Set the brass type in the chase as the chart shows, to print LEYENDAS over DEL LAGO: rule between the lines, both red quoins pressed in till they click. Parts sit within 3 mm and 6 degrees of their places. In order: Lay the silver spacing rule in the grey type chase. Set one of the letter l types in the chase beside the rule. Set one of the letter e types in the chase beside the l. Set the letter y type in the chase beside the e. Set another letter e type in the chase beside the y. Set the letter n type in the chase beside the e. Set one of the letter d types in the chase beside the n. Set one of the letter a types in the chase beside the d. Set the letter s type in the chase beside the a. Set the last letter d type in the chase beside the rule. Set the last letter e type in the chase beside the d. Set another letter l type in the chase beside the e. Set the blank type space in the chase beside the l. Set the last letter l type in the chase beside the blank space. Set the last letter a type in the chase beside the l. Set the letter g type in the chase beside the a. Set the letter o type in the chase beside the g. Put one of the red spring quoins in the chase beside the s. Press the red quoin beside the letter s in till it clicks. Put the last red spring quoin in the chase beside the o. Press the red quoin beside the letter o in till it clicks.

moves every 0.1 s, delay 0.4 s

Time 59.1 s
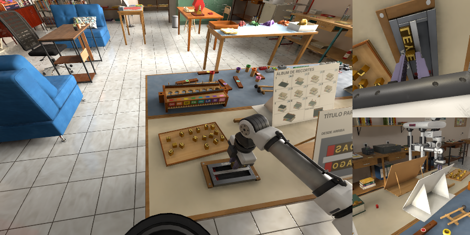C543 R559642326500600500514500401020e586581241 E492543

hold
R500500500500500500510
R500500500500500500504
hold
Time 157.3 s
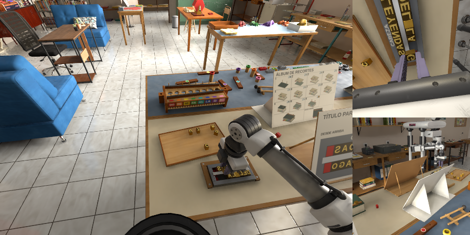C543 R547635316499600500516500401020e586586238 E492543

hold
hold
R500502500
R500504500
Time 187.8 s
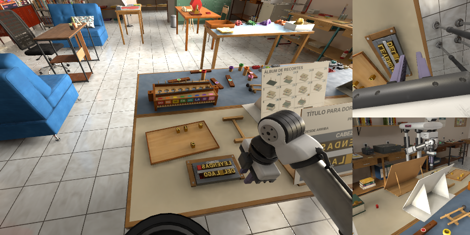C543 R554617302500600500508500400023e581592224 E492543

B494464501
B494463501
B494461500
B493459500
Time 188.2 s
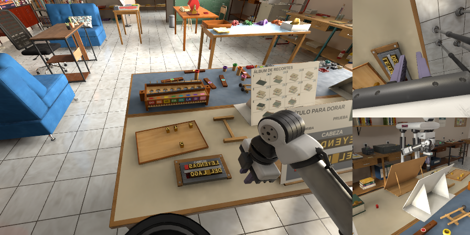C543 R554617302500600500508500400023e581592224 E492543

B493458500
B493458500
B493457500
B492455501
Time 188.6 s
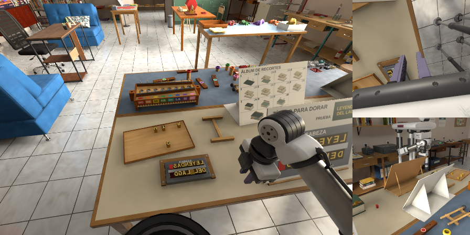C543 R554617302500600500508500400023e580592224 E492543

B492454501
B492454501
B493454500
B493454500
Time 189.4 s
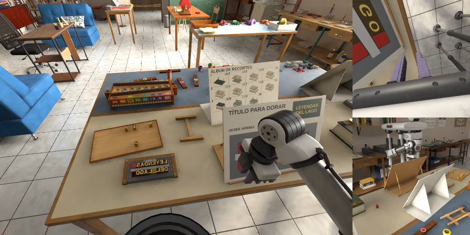C543 R554617302500600500508500400023e580592224 E492543

B492453500
B493454500
B493455501
B493455501
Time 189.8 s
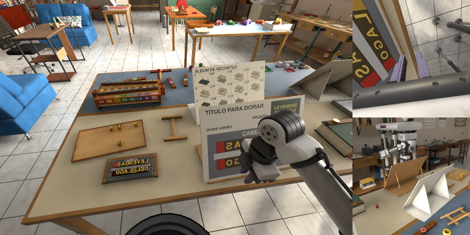C543 R554617302500600500508500400023e580592224 E492543

B492456500
B492457500
B493458500
B494459501
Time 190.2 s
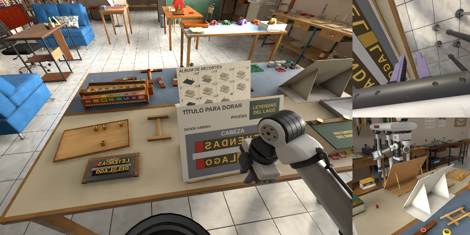C543 R554617302500600500508500400023e580592224 E492543

B494460500
B493462500
B493463500
B494465501
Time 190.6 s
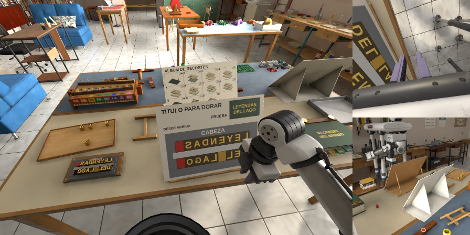C543 R554617302500600500508500400023e580592224 E492543

B495467501
B495469500
B495470500
B495472500
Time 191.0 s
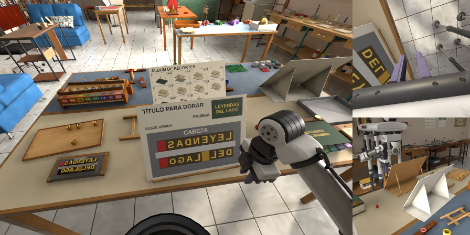C543 R554617302500600500508500400023e581592224 E492543

B496474500
B496476500
B497478500
B497481500
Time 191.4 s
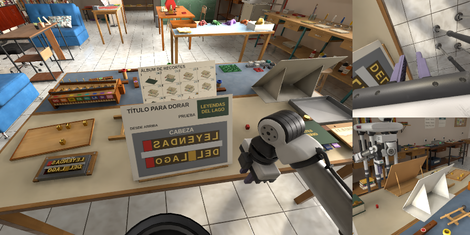C543 R554617302500600500508500400023e581592224 E492543

B497483500
B497485501
B498488501
B499490500
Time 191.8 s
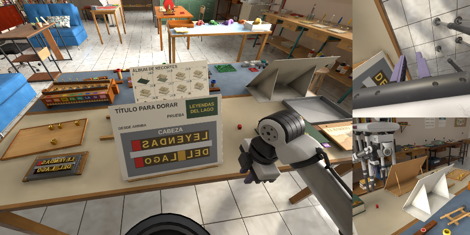C543 R554617302500600500508500400023e581592224 E492543

B499493500
B499495500
hold
hold
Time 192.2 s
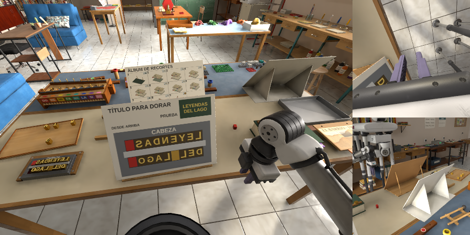C543 R554617302500600500508500400023e582592224 E492543

hold
R502501509500500500506e502489506
R505503520e505475510
R508505534500501500500e507461519
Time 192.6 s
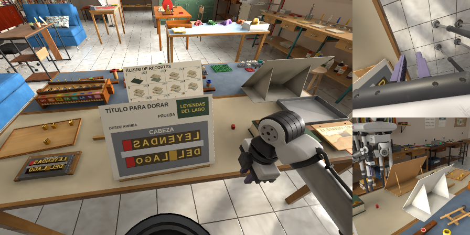C543 R554617302500600500508500400023e582592224 E492543

R511505544500502500500
R513505550501503500500e505471538
R513507554501504500500e503478543
R514506554501504499500e501490546
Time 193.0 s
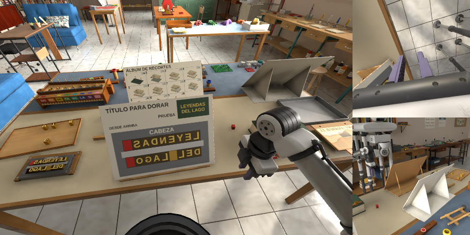C543 R556618307500600500508500400029e584587226 E492543

R513507555501503500500e498500550
R513507555501503500500e496502548
R513508554500504499500e493501549
R513507554500504499500e490500549
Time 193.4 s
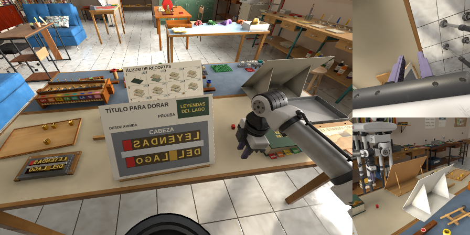C543 R562620329499600499503499400029e586575242 E492543

R513508554501504500500e487501549
R513508555501504500500
R513509553501503499500
R511511548501503499500
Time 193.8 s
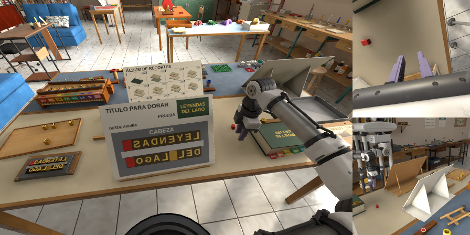C543 R568623352500600499498499400029e585575263 E492543

R510512541
R507513529e484503528
R505514518500501499500
R503515508
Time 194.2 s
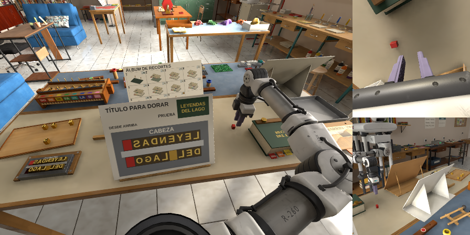C543 R574626375499600500493499400029e578575283 E492543

R501515502
R500509500501500500500
hold
hold
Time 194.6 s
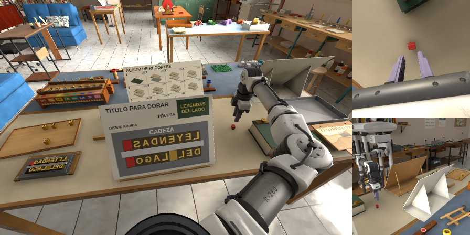C543 R576631385500600500491500400029e571577296 E492543

R499506499
R499513497500499500500
R500518497
R500519498
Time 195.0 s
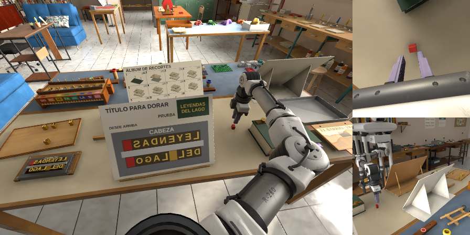C543 R577635386500600500491500400029e571580296 E492543

R500516499
R500511499
R500506499
R500502500
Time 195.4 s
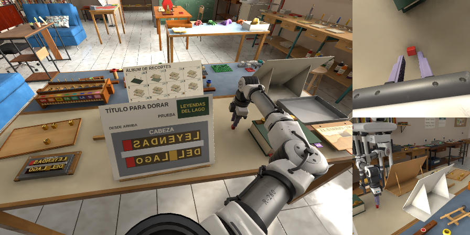C543 R576641385500600500492500400029e571582295 E492543

hold
hold
R500500500500500500472
hold
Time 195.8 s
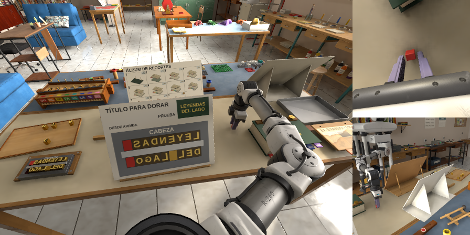C543 R576645385500600500492500400029e571585295 E492543

hold
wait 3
R500498500
R500490500e501491499
R500479500
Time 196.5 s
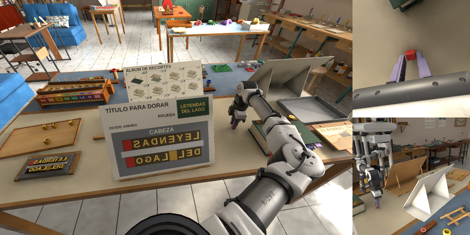C543 R576645385500600500492500400020e571585295 E492543

R499464498
R497451496
R494442489500499500500e505470491
R490439482e507468485
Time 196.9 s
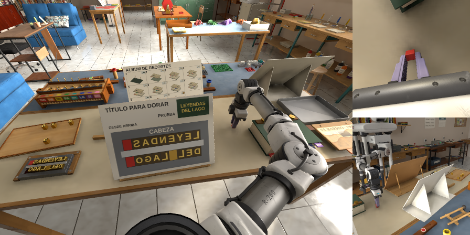C543 R576641385500600500492500400020e572583295 E492543

R486447472500499501500e511473476
R480461463499499501500
R475475453499498501500
R470487445e517495457
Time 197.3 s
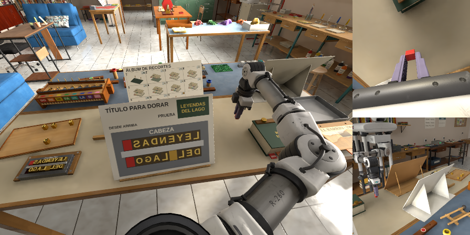C543 R574621381500600501492501400020e573575293 E492543

R467495442500498501500e514486452
R464499443e510483454
R463500448499499501500e507491463
R464500457499499501500e504496474
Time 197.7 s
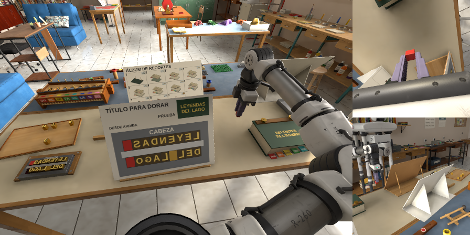C543 R565606364500600501495501400020e578566280 E492543

R464501470499499501500e502497486
R461501480499499501500e500497499
R452501485499498501500e497494511
R442500487e494491521
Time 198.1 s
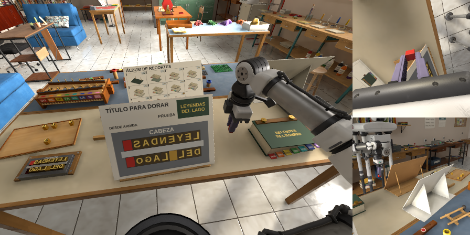C543 R550605342501600501496501400020e583561261 E492543

R436499487500499501500e491489529
R432500487500498501500e487486536
R431500487e484493545
R431500487500498501500e478493550
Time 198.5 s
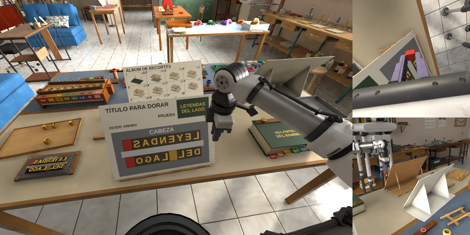C543 R531605333500600500498500400020e583559260 E492543

R431500487e472487551
R431500487500498501500e464482551
R430500486e458489555
R430500486499498501500e452501559
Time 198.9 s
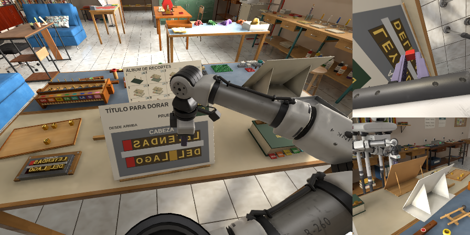C543 R503605328501600500500500400020e578554275 E492543

R430499487e446506558
R431500487500498501500e440499549
R431500488e435504545
R431500489500499501500e431506539
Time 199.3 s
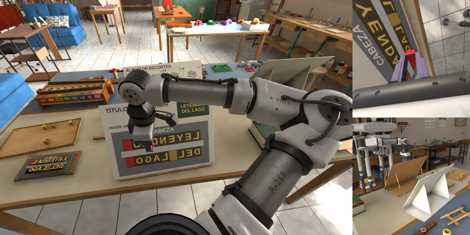C543 R474605323501600500503500400020e563548298 E492543

R430500492500498501500
R430500495
R430500498500498501500e430497513
R431500502e432498507
